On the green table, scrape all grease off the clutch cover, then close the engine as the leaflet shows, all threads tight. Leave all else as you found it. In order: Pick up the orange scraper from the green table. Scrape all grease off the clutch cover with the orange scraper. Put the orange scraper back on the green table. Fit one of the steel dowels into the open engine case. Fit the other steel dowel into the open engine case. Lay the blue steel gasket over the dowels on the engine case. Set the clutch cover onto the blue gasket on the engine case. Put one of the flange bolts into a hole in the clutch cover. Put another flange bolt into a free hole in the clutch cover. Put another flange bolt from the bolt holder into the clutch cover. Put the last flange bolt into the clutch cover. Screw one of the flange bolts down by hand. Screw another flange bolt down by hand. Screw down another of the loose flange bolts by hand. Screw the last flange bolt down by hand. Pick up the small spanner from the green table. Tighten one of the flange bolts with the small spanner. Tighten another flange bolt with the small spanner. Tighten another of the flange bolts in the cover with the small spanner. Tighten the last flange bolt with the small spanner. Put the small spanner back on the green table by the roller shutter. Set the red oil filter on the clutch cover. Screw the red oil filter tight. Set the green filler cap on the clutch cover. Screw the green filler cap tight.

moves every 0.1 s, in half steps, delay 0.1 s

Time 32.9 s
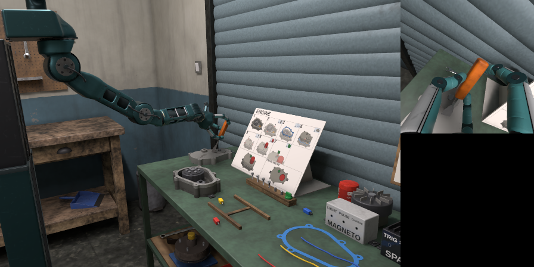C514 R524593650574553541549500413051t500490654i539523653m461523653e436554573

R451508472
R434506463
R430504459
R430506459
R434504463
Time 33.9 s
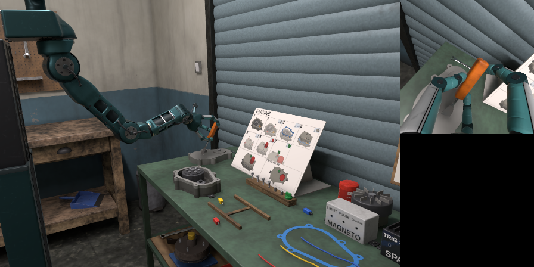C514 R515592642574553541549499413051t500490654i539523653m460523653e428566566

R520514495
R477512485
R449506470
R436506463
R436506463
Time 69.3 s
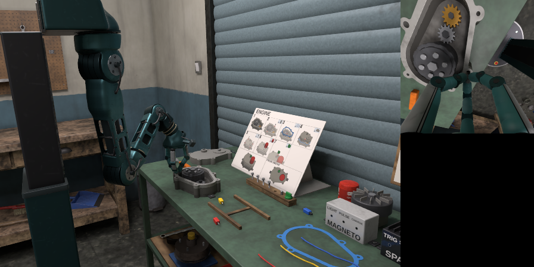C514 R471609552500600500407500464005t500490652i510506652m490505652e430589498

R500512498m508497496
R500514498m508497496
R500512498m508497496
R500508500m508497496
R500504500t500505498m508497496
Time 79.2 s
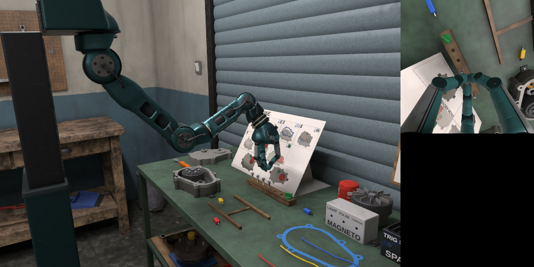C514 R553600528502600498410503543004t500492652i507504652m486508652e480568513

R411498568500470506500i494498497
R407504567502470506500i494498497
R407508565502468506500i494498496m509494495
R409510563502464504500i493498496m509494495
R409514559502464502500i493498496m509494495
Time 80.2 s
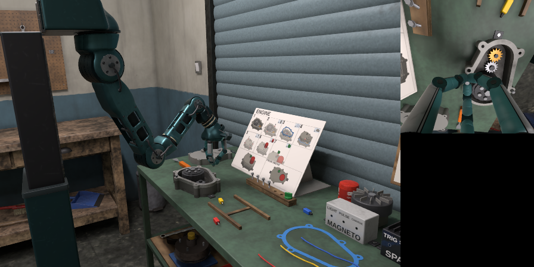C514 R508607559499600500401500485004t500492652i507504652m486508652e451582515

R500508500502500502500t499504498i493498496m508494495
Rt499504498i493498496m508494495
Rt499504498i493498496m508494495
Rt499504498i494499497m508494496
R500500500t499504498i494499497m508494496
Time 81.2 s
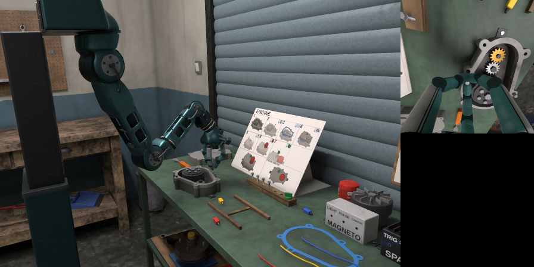C514 R508609559499600501401499485004t500492652i507504652m486508652e450583515

R506512490t499503499i495499498m507495496
R502510496t499502499i496500499m506495497
Ri496500498m507495496
Ri496500498m507495496
R500500500i496500498m507495496
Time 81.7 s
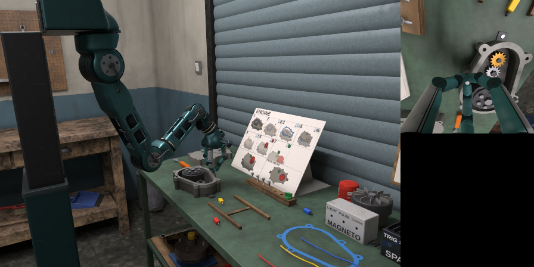C514 R509611557499600501401499485005t500492652i507504652m486508652e450583513

R500502500i496500498m507495496
R500506500i496500498m507495496
R500506500i496500498m507495496
R500504500i496500498m507495496
Ri496500499m507495497
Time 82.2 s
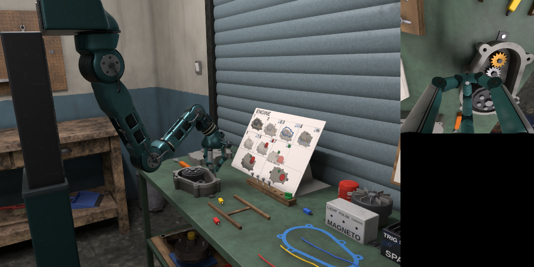C514 R509612557499600501401499485005t500492652i508504652m487508652e450583513

R500504500i496500499m507495497
R500506500i496500498m507495496
Ri495500498m507495496
Ri495500498m507495496
Ri496500499m507495496
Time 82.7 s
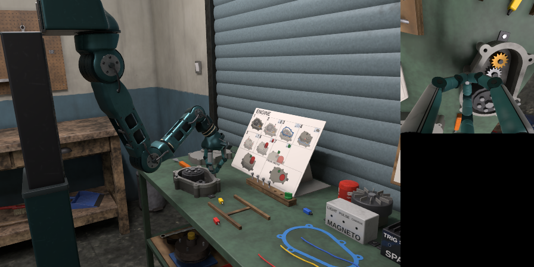C514 R509613557499600501401499485005t500492652i508504652m487508652e449583513

Ri496500499m507495496
Ri497500499m505496497
Rt500501500i499500499m502499499
Rt500499500i501500500m499500500
Rt500498500i501501500
Rt500498500i502501500m499501500
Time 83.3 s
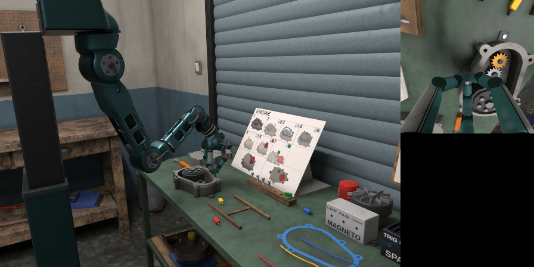C514 R509613557499600501401499485007t500491652i508505652m485508652e449583513

Rt500497500i502501500m498501500
Rt500493500i506504500m495503500
Rt500489500i509505500m492504500
Rm495503500
Rm498501500
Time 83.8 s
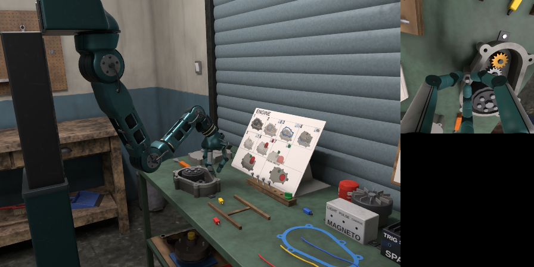C514 R509613557499600501401499485023t500481652i515509652m480512652e449583513

Rm501499500
Ri501501500m502499500
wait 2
R500496500
R500486500e500484500
R500468500e498466500
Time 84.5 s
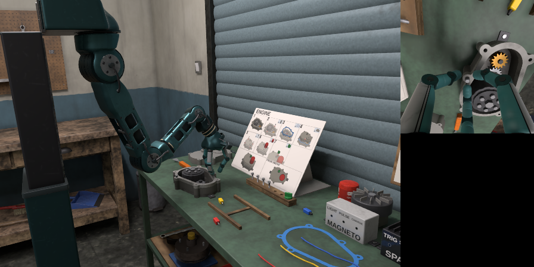C514 R509613557499600501401499485027t500478652i519511652m480511652e449583513

R500454500e500456500
R500448500e502456504
R500450500e502458504
R500458500e500460502
R500462500e498460500
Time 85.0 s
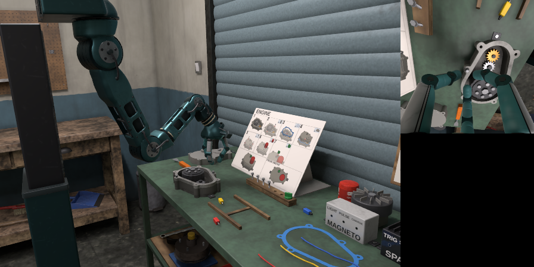C514 R509601557499600501401499485027t500478652i519511652m480511652e450573513

R500460500e498458500
R500462500e498458500
R500472500e496460496
R500486500
hold
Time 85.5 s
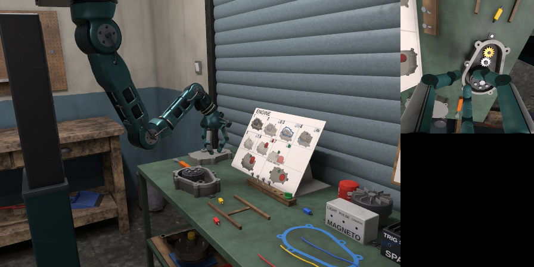C514 R509591557499600501401499485027t500478652i519511652m480511652e449561513

hold
hold
hold
hold
Rt500492503i507504503m494504503
Rt500473506i523514506m477513506
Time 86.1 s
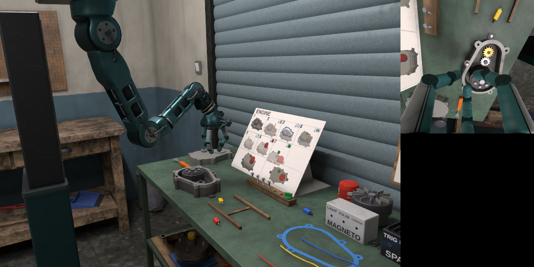C514 R509591557499600501401499485027t500478652i519511652m480511652e449561513

Rt500456504i541524504m459524504
Rt500452498i545526497m455526497
Rt500464494i533519494m467519494
hold
Rt500491498
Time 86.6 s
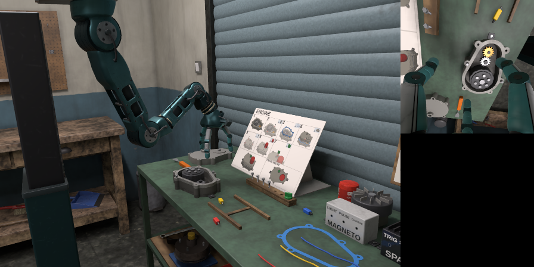C514 R509591557499600501401499485136t500424655i566538655m434538655e449561513

Rt500497499
hold
R500498498t500505500i498499500m502499500
R504490494t500513500i493496500m507496500
R509482486500502500500t500513500i489494500m510494500
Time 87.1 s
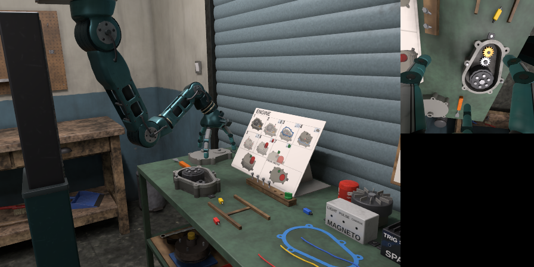C514 R509591557499600501401499484148t500417652i572542652m428542653e449561513

R526486465500508502500t500510500i490494500m510494500
R541498442500512504500t500506500i490494500m509495500
R550508423498514504500t500504500i490494500m510494500
R554512413498518502500t500504500i490494500m510494500
R552512409498518502500t500505500i490494500m510494500
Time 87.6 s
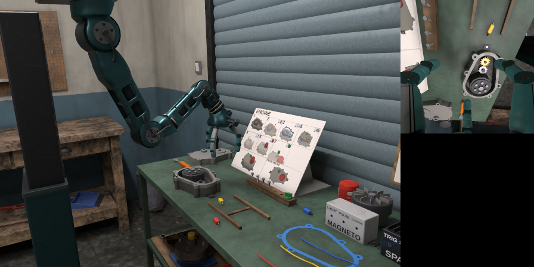C514 R517589545497600501400497492116t500433653i556532653m443533653e453561510

R550512409496518502500t500507500i490494500m510494500
R548512410496520500500t500508500i490494500m510494500
R548510410498520498500t500509500i490494498m510494500
R546510408498518498500t500509500i490494493m510494494
R544512408498518498500t500509500i490494489m510494490
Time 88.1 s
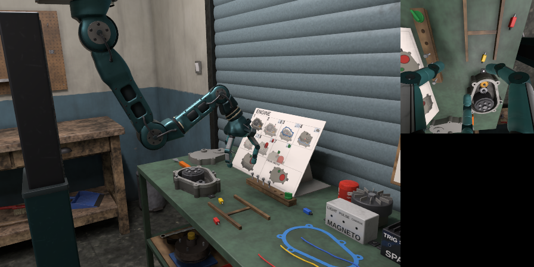C514 R530592521495600500401495510085t500443653i541524652m458524653e458560502

R541512406498518498500t500508499i489494486m510494485
R539512406498516498500t500511494i490494490m510494489
R539512404498516498500t500512490i492495495m509495494
R537514404498516496500t500511488i498499499m503498498
R535516404498514496500t500512489i497498499m504498499
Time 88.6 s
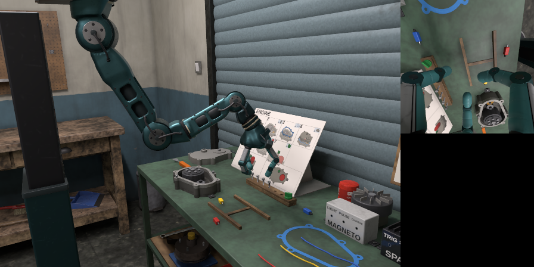C514 R541596495496600499404496526049t500460647i525514637m474515637e464558495

R533516404498514496500t500510493
R531518404500514496500t500508497i498499500
R529524404500512494500t500496504i498499499m502499499
R524532413500508494500t500493503i500500501m501500500
R520538425t500500499
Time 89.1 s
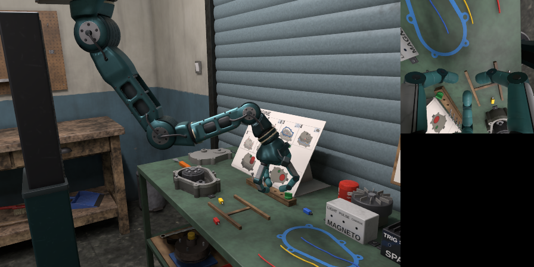C514 R551602466499600500408499539037t500470639i522513636m478513636e471554483

R512540449500502498500t500506496
R507536474t500507497
R502524492i500500499
hold
hold
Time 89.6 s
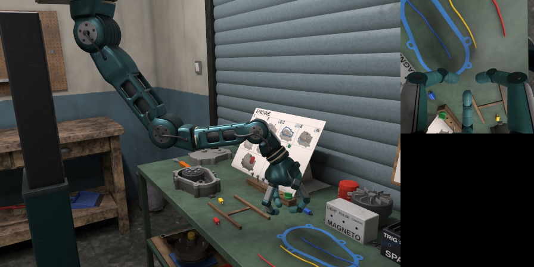C514 R553610457500600500408500540034t500474636i522513637m478513636e473553480

hold
hold
R500514500
R500530500
R498542498
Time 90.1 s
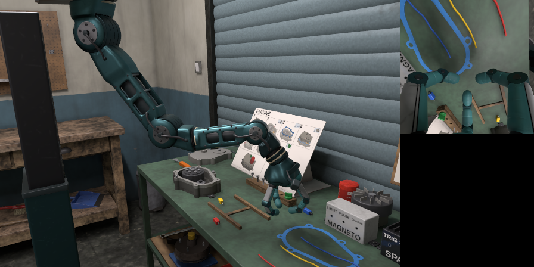C514 R553611457500600500408501540034t500475636i522513636m478513636e473553480

R498548498500502500500
R498552498
R498550500
R500544500
R500536500
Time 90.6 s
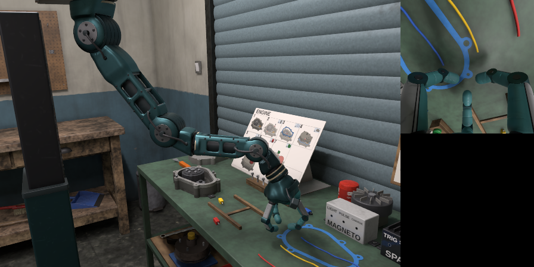C514 R553624456500600500409500541034t500475636i522513636m478513636e474552480

R500526500
R500516500
R500508500
hold
hold
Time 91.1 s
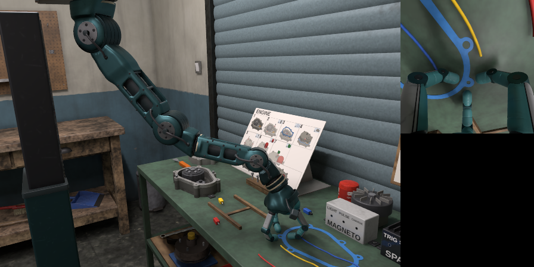C514 R553630456500600500409500541034t500475636i522513636m478512636e476550479

hold
hold
R498502500
R498504500
Rm499500501
R500504500i500500501
hold
Rt500500501
Rm499501501
R500506500
Rt500499501
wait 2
Rt500504501i496498501m504498501
R498504500t500504500
R498504500t500504500i496498500m504498500
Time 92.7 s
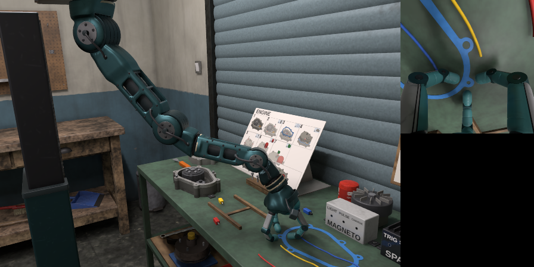C514 R553630456501600500409501541032t500476637i521512636m479512636e477550479

R498502500t500504500i495497500m504497500
Rm504498500
Rt500503500i496498500m504498500
Rt500504500i496498500m504498500
Rt500501498i497499498m502499498
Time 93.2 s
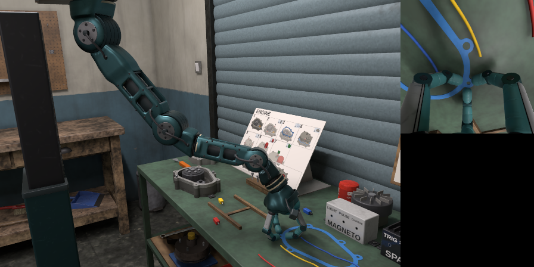C514 R553630456500600500409500541019t500482637i515509637m484509637e476550479

R500502502t500504496i493496495m507496495
Rt500507494i489493491m511493491
Rt500508494i488493491m512493491
R500500500
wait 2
Rt500508495
